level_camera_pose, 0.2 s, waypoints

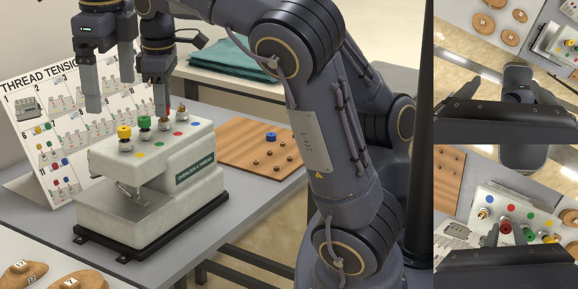R -128 567 1360, 0 100 0, -16 0 -99, 30. L -166 378 981, 0 100 0, 28 0 96, 110. Base. Camera 808, -1 43 90, 100 3 0
R468642590500600500484500401030 L459595495500600500528500596110 B500500500

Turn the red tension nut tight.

R468642590500600500484500401039
